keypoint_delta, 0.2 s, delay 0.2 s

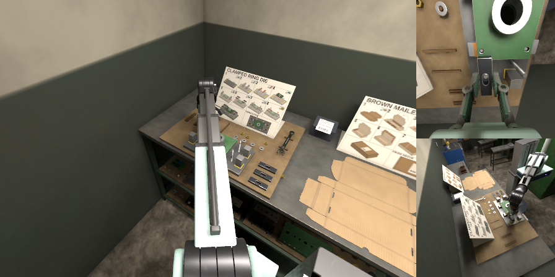R -10 671 803, 0 100 0, -57 0 -82, 25. Base. Camera 792, 0 70 72, 100 0 0

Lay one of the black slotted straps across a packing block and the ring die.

R500512499494500491506500509
